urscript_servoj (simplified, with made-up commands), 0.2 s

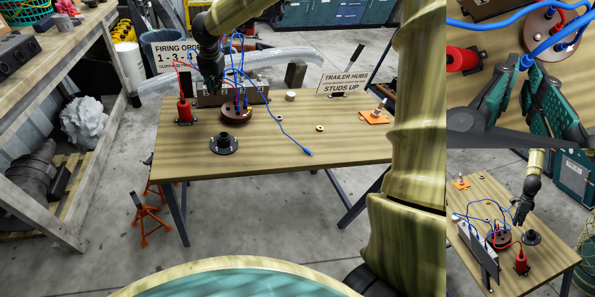R joints 139 21 28 98 -62 -51 93, 831 -204 210, 27 -15 -95, -70 -71 -9, 15. Torso joints 570. Base. Camera 127 -24 619, 66 -20 -72, -29 -96 0
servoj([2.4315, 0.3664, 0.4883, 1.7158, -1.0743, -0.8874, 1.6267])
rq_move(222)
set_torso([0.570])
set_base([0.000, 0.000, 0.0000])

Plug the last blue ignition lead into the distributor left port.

servoj([2.4447, 0.3083, 0.3950, 1.7402, -1.2309, -0.8178, 1.6756])
rq_move(255)
